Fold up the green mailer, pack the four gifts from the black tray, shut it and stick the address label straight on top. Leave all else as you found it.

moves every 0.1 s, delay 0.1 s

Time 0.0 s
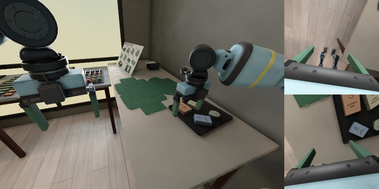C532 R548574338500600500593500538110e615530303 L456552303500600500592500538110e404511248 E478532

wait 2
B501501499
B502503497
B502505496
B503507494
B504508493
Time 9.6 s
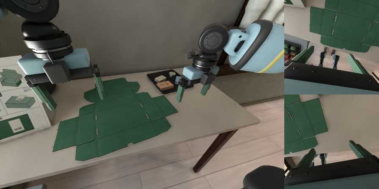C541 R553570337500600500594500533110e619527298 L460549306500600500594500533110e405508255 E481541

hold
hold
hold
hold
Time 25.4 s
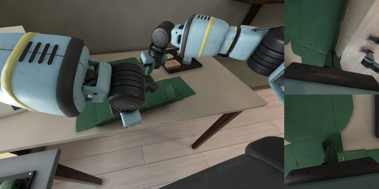C548 R508590366478596517592515538000e585530314 L488588304487595529534532411002e423513271 E483548

R496508499500500500500
R500502500
R505491502
R510482504
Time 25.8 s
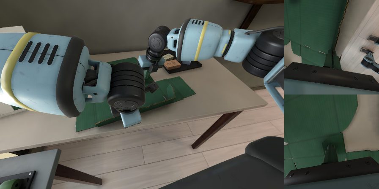C548 R507592365479596517592514538000e583532315 L488588304487595529534532411002e423513271 E483548

R518476508
R526476510
R533481510498500502500
R538488506496499505540e529499491
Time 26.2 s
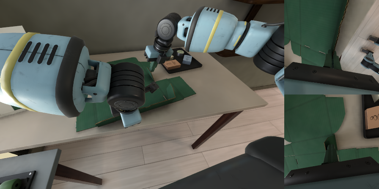C548 R516582368478596517592514538000e588529314 L488588304488595529534532411002e423513271 E483548

R542495497491497510540e537505487
R544497488487496515540
R546498484485496518526
R546498484485496518500
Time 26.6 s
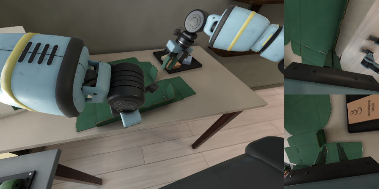C548 R534580366461592502586535538039e604531308 L488588304488595529534532411002e423513271 E483548

R546497484485496518500
R545497484485496518500
R543503485485497517500
R538511487487497515500e512512490
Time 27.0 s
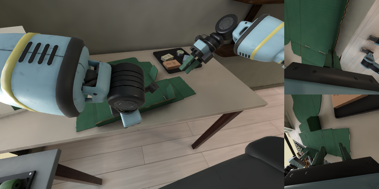C548 R554579359439576480570564531044e617539300 L488588304487595529534532411002e423513271 E483548

R523521492492498509500
R508527497
R500520500
R500508500
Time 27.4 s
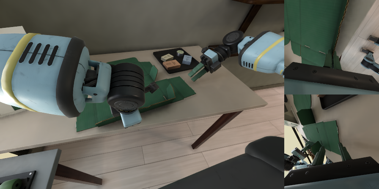C548 R562588356431567472562575525044e620544298 L488588304488595529534532411002e423514271 E483548

R500501500
hold
hold
R498504500 L499501499501500496500
R496507499 L499500499502500494500
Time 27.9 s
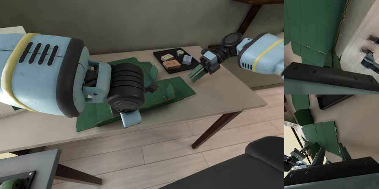C548 R562588356431567472562574525044e620545298 L488588304488595529534532411002e423514271 E483548

R490506496 L498500499502500493500
R484503494 L498500499501500492500
R480502492
R481499492
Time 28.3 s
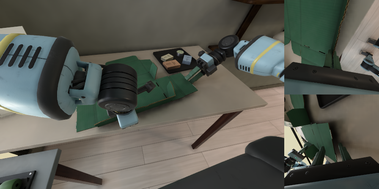C548 R558591354431567472562574525044e620546298 L487587304493594532536532412002e418514270 E483548

R495491498 L501504500500500496500
R508483504500500500460
R509487504500500500460e501492500 L501505501499500498500
R503496501500500500465 L502506501498500501500
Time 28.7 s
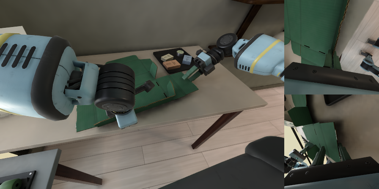C548 R555588353431567472562574526042e621545297 L487587304494594532536532412002e418514270 E483548

L503506501498500503500
R499499500500500499500 L503505501498500503500
R499493500504499490500 L500504499498500502500
R494485497509499481500
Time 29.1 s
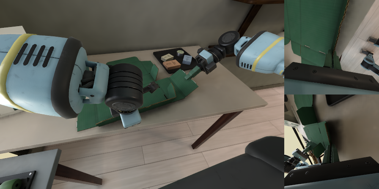C548 R556586353431566472562575525002e621543297 L488588304490595531534532412002e422514271 E483548

R489480495512499474500
R485478494513498471500
R481477493512498472500
R479477491511498473500e476471514 Le498502500
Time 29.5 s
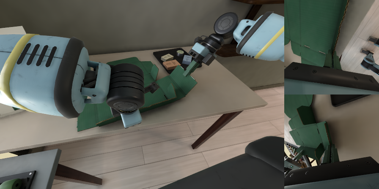C548 R551578351458589483583545533001e619535299 L489588305489595530534532412002e422514271 E483548

R477478489510498475500e471471515
R474479488510498478500e467473515
R471482488508498482500e465477514
R469486487506498485500e463481513
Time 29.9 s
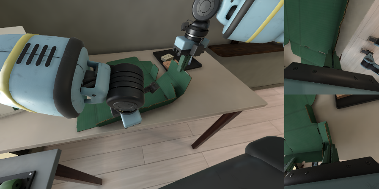C548 R541569347494600498593507536001e607523305 L488588304489595530534532412002e422514271 E483548

R469491487504498488500e464485511
R470496487503497491500e466488509
R473499488502497493500
R476501489502498494500
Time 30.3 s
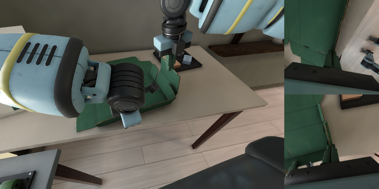C548 R528564342513599506592485536001e592515310 L488588304488595529534532412002e423514271 E483548

R486501493
R496500497499497501514
R509498503496497508500
R521496508493498514500 L500502501
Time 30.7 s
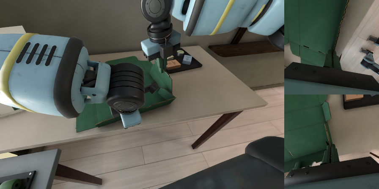C548 R522564339520598509591478536006e585514311 L488588304488595529534532412002e422514271 E483548

R530495513491499519500
R533494514491499521500
R533491514491500520500e541513484
R531488512493499518520
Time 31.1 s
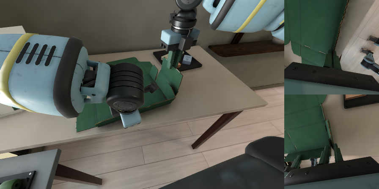C548 R533561344495600498592506538015e602520307 L488588304488595530534532412002e422514271 E483548

R522487505497493511500
R513491496502485504500
R501499487507478499500
R494507480510473496500
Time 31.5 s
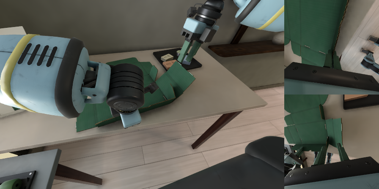C548 R543557346478597492585523547035e611523302 L488588304488595530534532412002e422514271 E483548

R491512477512470494500e504499497
R491512477512470495500
R491512477512470495500
R490512478512470495500
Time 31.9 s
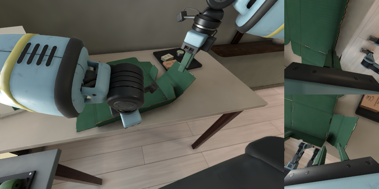C548 R540561337486599500558508581035e614523301 L488588304488595530534532412002e422514271 E483548

R489512477512470494500
R489511477511470494500
R489511478511470495500e500500500
R489511478512470495500e500498499 Le500499500
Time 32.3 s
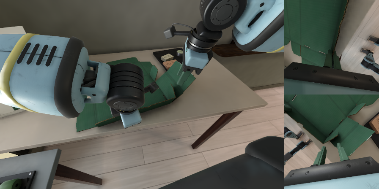C548 R536565327491599513516488598035e614524301 L488588304488595530534532412002e422514271 E483548

R490511479512470495500
R489513481511471495500
R491520490507481497500
R493524499503491499500
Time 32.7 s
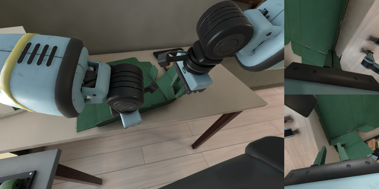C548 R531571318489596527471471591035e614525302 L488588304488595530534532412002e423513271 E483548

R497518502
hold
hold
R500499500500500500500
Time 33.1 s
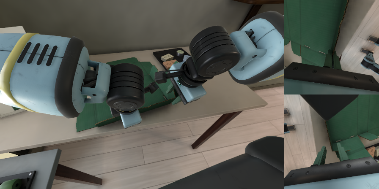C548 R530578317488595528463469588035e613528303 L488588304488595530534532412002e423513271 E483548

R500501501
R499511504
R498521507e499507502
R497526508e497509503
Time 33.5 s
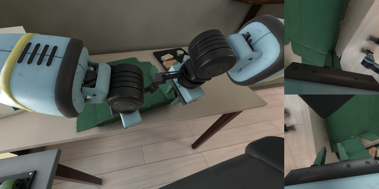C548 R529581318488595528463469588035e613529303 L488588304488595530534532412002e423513271 E483548

R497524508500500500464e497509503
R498516505
hold
hold
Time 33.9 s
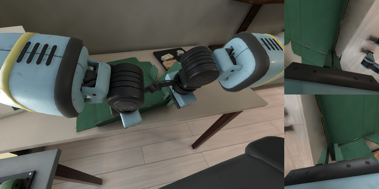C548 R528589321488595528463469588011e612532304 L488588304488595530534532412002e423513271 E483548

hold
hold
L500502499499501500516
hold
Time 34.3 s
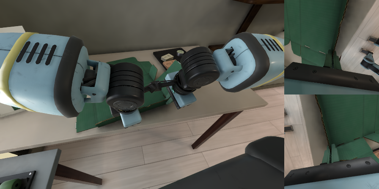C548 R528589321488595529464469588002e612532304 L488588304488595529535532412003e422513271 E483548

hold
hold
L500498500
L501485499500499500500
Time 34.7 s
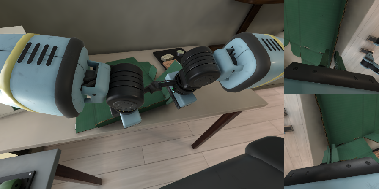C548 R528588321487595529464469588002e612532304 L488588304488595529534531411018e422514271 E483548

L501472496500496499500
R500501500 L497472489498487495500e490485491
L492480483495477490500e484490490
R500502501 L489489480494469487500e478497490
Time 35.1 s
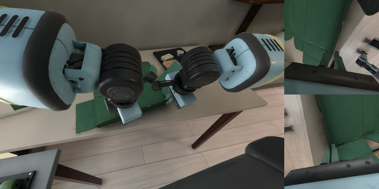C548 R528588321487595529464469588002e612532304 L487579301490596526547527416018e421509269 E483548

L487495480493466486500e473502489
L486501482493465486500e473506489
L485505484493464487482e471508488
L483512488492463489500e475509489
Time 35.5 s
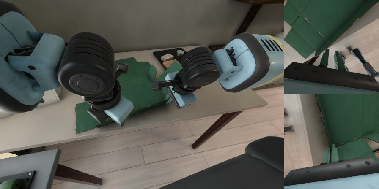C548 R528589321487595528464469588002e612533303 L482577293500599513586507449018e410509264 E483548

L480518491491463491500
L479521493491463493500
L479522495491463493500
L481521496491465493500
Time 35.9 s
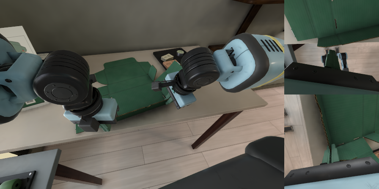C548 R528589321487595528464469588002e612533303 L473585289509600503600491503000e399515259 E483548

L484519497492470494500e481511488
L490512498496482497500e489505492
L497504499499494499500
hold
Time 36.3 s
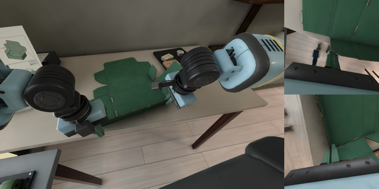C548 R528589321487595528464469588002e612532303 L468591287515599499591486539000e392519255 E483548

hold
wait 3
L500500499
hold
hold
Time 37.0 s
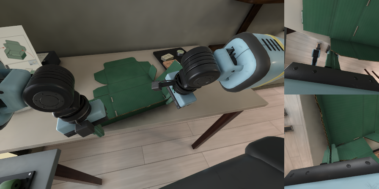C548 R528588321487595528464469588002e612532303 L468591287515599499591486539000e392519255 E483548

hold
L501504514502499501500
L501507528504498502500
L498507537505498502500
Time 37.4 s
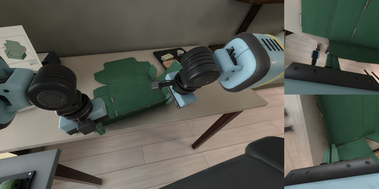C548 R528588321487595529464469588002e612532304 L468592291514599501591486539000e392520256 E483548

L495505540e511503510
R500500499 L499501541502499501500
L508498539
L520498533
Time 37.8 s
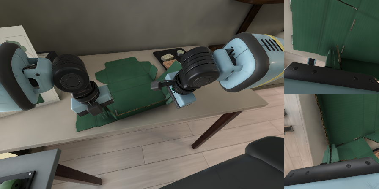C548 R528589321488595529465469588002e612532304 L468593308512599505591486540000e398522261 E483548

L529499525
L533500514
L532500504e526499513
L526500498e519496508
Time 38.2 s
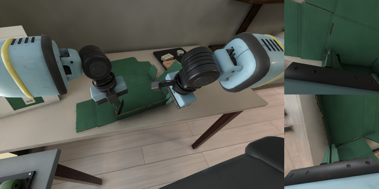C548 R528589321487595529464469588002e612532303 L480593317512599505591487540000e410524269 E483548

L519500495
L509501496
L502501499
L491500503
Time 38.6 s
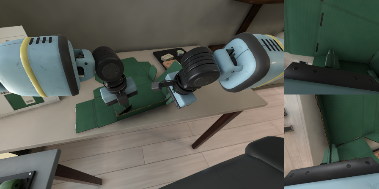C548 R528589321487595529464469588002e612532304 L486593316512599506591487540000e416523271 E483548

L481500505
L470500502
L464500496e471499485
L462499489501500499500e466496480
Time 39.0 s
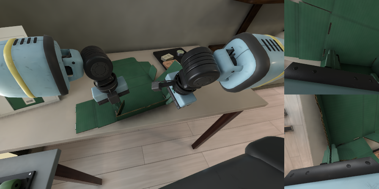C548 R528589321487595528464469588002e612532303 L477593317512599506590486540000e411524269 E483548

L463497487503499497500e463497476
L464496504507498494500e464504475
L465495523511498491500e469509477
R501499500499500501500 L465494533513497490500e473513479
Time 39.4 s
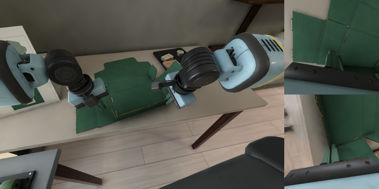C548 R528589321487595529464469588002e612532304 L461592316519597514589477541000e396523259 E483548

R502497501498500504500 L464493535514497490500e476512479
R502497501497500506500 L464494535514497490500
R502497501497500507500 L466494534514497489500
R502500501497500504500 L474506527514497485500
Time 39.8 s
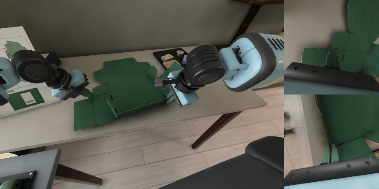C548 R529588322481595526466469588002e615533302 L446590331532588534582456537000e385529251 E483548

L485513521513498482500
R499500500 L502515515509499486500
L516508512505499493500
R499502499501500498500 L522494510500499502500e513490517
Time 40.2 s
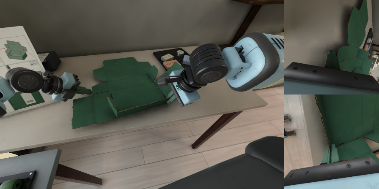C548 R529588322479595525466469589002e618534300 L443594339548574547569435531000e380542245 E483548

R499503499502500495500 L520481508496500510500
R496503498502498494500 L523477508493501515500
R496503499502498495500 L525481509492500518500
L527486511492499519500
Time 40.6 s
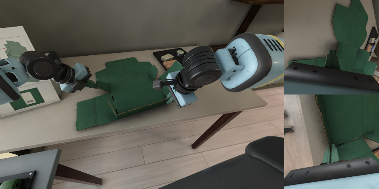C548 R529589321487595529465468588002e613533303 L451587343536583542578448534000e388534254 E483548

L528491512492499518500
L529500512492500517500e553483531
L528508512493500516500e554491527
L523514510494500513500e546500520
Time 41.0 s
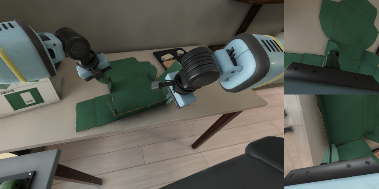C548 R528588321487595529465468588002e612533303 L463585348513594532588474539000e407524268 E483548

L517517508496500509500e536504514
R500501499 L511517505e521509509
L507513504e509509504
L503508502e503506502
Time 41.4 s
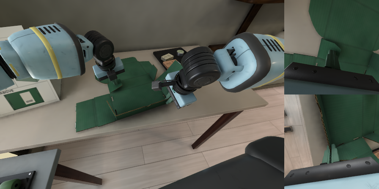C548 R528589321487595529465468588002e612533303 L470592351502596527591486540000e423526274 E483548

L501502500e500500500
L496491498
L490481496
L481476492
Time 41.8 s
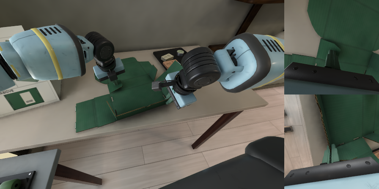C548 R528589321487595529464468588002e612533303 L469590351503596527591486540000e423526274 E483548

L474476488
L470481483500500498500
L470488477501501494540e458492478
L473494468501502487540e446500468
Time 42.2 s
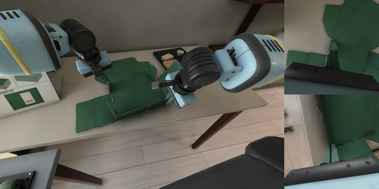C548 R528589321487595529464468588002e612533303 L458581345505596528590484540000e412521269 E483548

L478497460502503480539e438511458
L480498456502504477500e439519451
L480497455502504476500e446523448
L480496455502504476500e452527443
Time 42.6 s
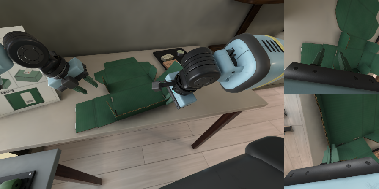C548 R528589321487595529464468588002e612533303 L449579328533589530583457535044e388524252 E483548

L480498455502504476500e459529440
L481503457502504477500
L483511463502504480500
L489521478501503488500
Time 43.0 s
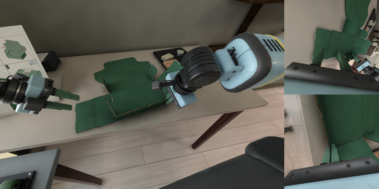C548 R528588321487595529464468588002e613533303 L440579309562572531566430529044e370535227 E483548

L496528492
L500520499
L500508500
R500500500500500498500 L500501500
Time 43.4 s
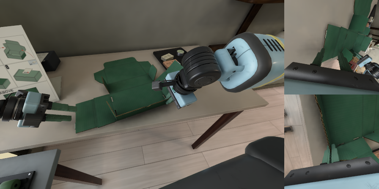C548 R528588321487595529464468588002e612533303 L439588305568567530561426527044e367543219 E483548

hold
hold
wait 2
R501501499
hold
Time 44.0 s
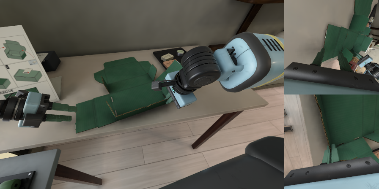C548 R528588321487595529464468588002e612533304 L439588305568567530562426527044e367543220 E483548

hold
R500501500
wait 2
R501500501498500501500 L501504501
R502499501497500504500 L503507502
